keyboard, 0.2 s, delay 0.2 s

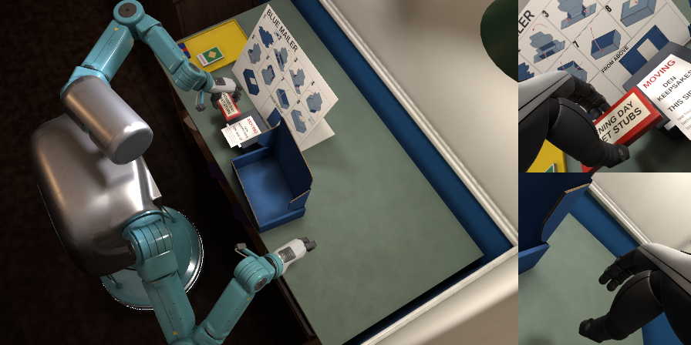R 119 1264 281, 24 96 14, 83 -27 48, 56, tips 15 12 125, 21 82 126, 4 82 126. L -97 1286 794, 0 100 0, -89 0 -45, 50, tips 15 -14 125, 22 -79 126, 4 -79 125. Base. Camera 1407, 1 92 39, 100 -1 0

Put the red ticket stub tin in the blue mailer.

L> d3 s47 k1 e1 x15
